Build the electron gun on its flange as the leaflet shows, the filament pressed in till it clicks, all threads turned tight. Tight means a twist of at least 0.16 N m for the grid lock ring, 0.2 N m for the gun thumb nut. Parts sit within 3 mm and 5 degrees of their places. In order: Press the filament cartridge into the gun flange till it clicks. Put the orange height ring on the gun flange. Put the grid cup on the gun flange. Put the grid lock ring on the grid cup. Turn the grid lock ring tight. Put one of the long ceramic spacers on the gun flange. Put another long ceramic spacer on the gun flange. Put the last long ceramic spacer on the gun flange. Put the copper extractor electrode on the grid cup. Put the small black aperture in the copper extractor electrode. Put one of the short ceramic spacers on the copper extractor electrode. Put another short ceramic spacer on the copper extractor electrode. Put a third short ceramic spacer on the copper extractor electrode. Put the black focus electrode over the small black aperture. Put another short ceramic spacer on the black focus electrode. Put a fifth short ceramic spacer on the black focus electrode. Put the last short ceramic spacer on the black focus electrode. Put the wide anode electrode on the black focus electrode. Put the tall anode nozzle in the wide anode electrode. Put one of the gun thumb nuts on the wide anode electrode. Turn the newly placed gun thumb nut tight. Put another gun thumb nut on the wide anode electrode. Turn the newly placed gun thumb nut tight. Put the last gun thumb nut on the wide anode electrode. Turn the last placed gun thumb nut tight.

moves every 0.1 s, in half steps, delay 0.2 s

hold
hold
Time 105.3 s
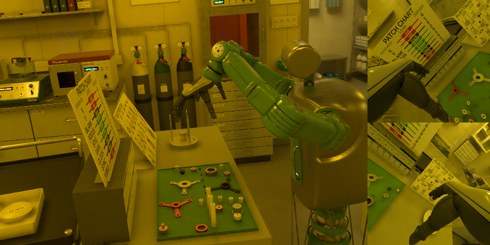C518 R522598643500600500400500507096t515488623i521606624m504606625e574576705 L503585539500600500600500493096t515512623i523394624m506394625e560573482

Li501500500
Li502500500m501500500
Li502500500m502500500
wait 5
R500494500 L500494500e497502500
R503480500e488504496 L503480500e487504507
R504464498e482502491 L504464501e483498512
R503454500e484492488 L503452500e484488518
R502452501502500501500e489484489 L503452500499500502500e486484517
R500456500e493480489 L500458500e492478514
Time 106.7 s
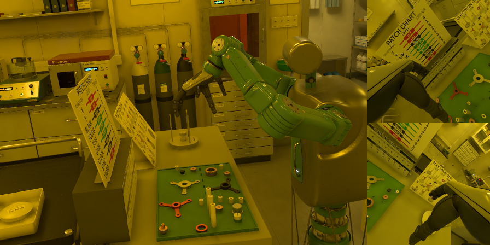C518 R523591643500600500400500507096t515488623i521606624m504606625e571575703 L504578539500600500600500493096t515512623i523394624m506394625e557572484

R500456500e496476489 L499456502500500500500e494472513
R500458500500500500500e497474490 L500456500e497470513
R498458499e496476489 L497458500e496474515
R497468500e497482490 L497468500e494480511
R497470500e495484491 L497470500e494482511
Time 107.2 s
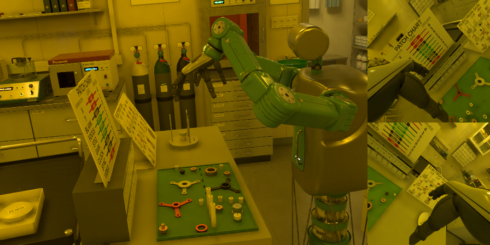C518 R523578643499600500400499507096t515488623i521606624m504606625e570569700 L504565539499600500600501493096t515512623i523394624m506394625e556565488

R497474500e496486492 L497474500e494486511
R498486499e493500489 Le492500514
Re490508490 L497500500
R497502500
hold
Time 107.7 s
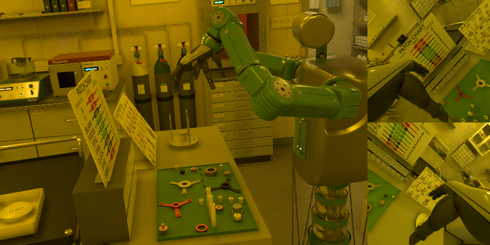C518 R522574643499600500400499507096t515488623i521606624m504606625e568567698 L503562539500600500600500493096t515512623i523394624m506394625e554563491

R502496501500500500500 L503496500500500500500
Lt500499500i501503501m500501500
R494504501499500504500 L502512501500502500500t500494501i501510501m500507500
R489510504501500511500e512504514 L503530502500506500500t500489501i500514501m500512500e508510481
R483518509501500521500e523504526 L505556504500512500500t500485501i500512500m500512500e523518462
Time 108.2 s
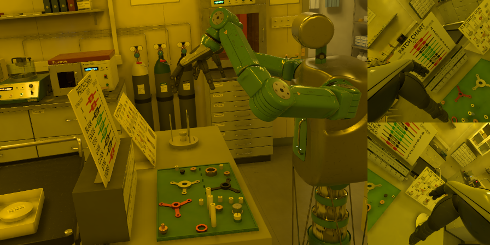C518 R521574643498600500400498507096t515488623i521606624m504606625e568568698 L503562539500600500600500492096t515510624i524399625m506396625e554564491

R477520510502500530500e528512532 L509584505500518500500t500487500i500511500m500512500e527530453
R476522511502500532500 L511602506501520498500t500488500i500511500m500512500
R476522511503500535500 L512606507501522498500t500487500i500511500m500512500
R477518513503500535500 L512608507501522498500t500487500i500511500m500512500
R483514512503500535500 L512606507500522500500t500489500i500507500m500512500
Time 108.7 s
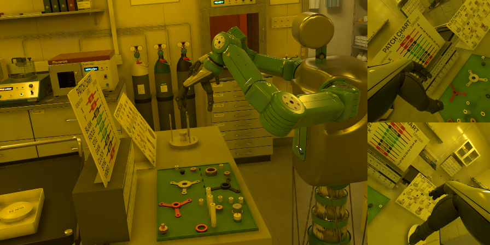C518 R515579646473596502404472507096t515488623i521606624m504606625e574573705 L505584540500600500597500477057t515490624i524419626m506416625e560574480

R486512512501500534500 L511606506500522500500t500492500i500506500m500505500
R487510510501500534500 L511606506500522500500t500498500i500504500m500505500
R481504511503500535500 L511608506501520498500t500501500i500501500m500501500
R471500511503500535500 L512606507501520498500t500491498i499506499m500507499
R466498511503500535500 L511600506502520501500t500498500i500501500m500501500
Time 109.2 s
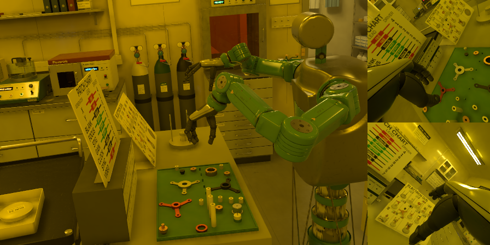C518 R509581649443582504418443506096t515488623i521606624m504606625e581581711 L509613542500600500591500458037t515479624i524428626m506427625e567588473

R469500511503500535500 L511592506502520501500
R477502513503500535500 L508572503500514500500
R484504510503500535500 L505546504500508500500
R491508511503500535500 L503522502500504500500
R497512513503500535500 L500508500
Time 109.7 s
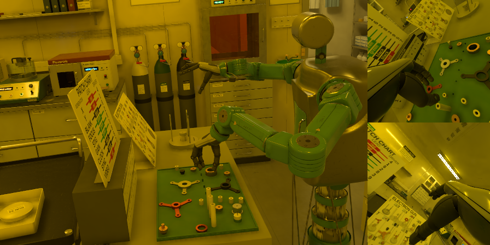C518 R501581652418557506443418504096t515488623i521606624m504606625e585589713 L511635544500600500583500445033t515477624i524429626m506428625e572596471

R506512512503500535500
R517514511503500535500
R528516509503500535500
R538516510503500535500
R547514509503500535500
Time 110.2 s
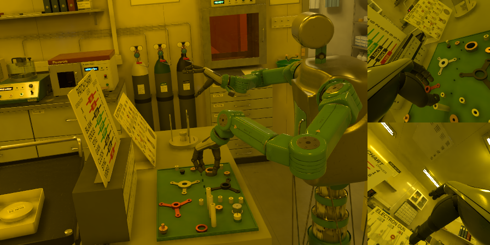C518 R504584655404529507472404502096t515488623i521606624m504606625e593598715 L511635543500600500583500444033t515477624i524429626m506428625e573597471

R556512506503500535500
R563510507503500535500
R571508507503500535500e531508506
R578506505503500535500e528506507
R583502502502500537500e526510505
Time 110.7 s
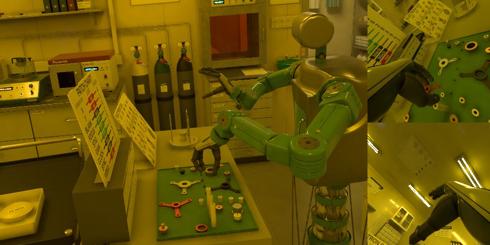C518 R519586657400500506500400499096t515488623i521606624m504606625e603603718 L511635543500600500583500444033t515477624i524429626m506428625e573597471

R587500502503502535500e528510504
R589498504501502534500e526506503
R577496502501502531500
R560496501501500524500
R534498502502500514500
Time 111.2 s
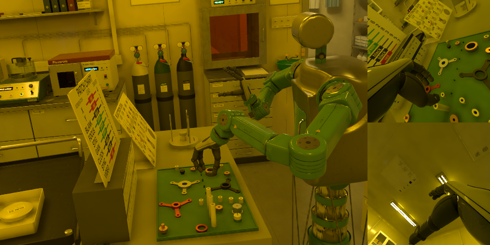C518 R542584657405470506530405498096t515488623i521606624m504606625e610605719 L511635543500600500583500445033t515477624i524429626m506428625e573596471

R514498501499502507500
hold
hold
R497500500500500500500
hold
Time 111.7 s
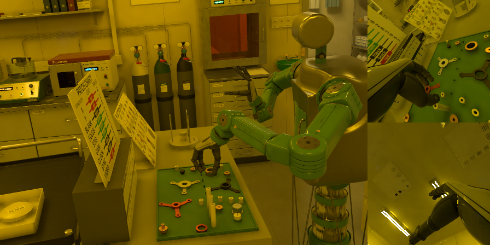C518 R547584657407463507537407497096t515488623i521606624m504606625e611605719 L511635543500600500583500445033t515477624i524429626m506428625e573597471

B498502502
B491509511
B481519525
B472527535
B470529538
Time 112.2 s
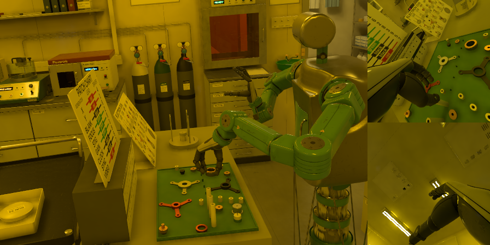C518 R547584651407464503536407499096t515488623i521606624m504606625e610605714 L516635535500600500585500448033t515477624i524429626m506428625e581597464

R503498500 B475525532
B486514519
hold
hold
hold
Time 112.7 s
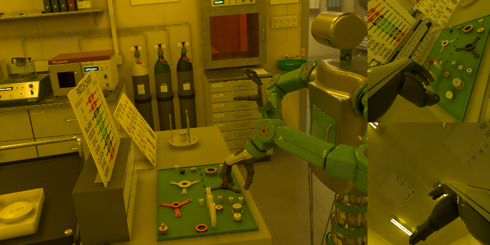C518 R553584630407463494537407502096t515488623i521606624m504606625e608605700 L533635512500600500590501456033t515477624i524429626m506428625e603597448

hold
hold
hold
hold
L500518500
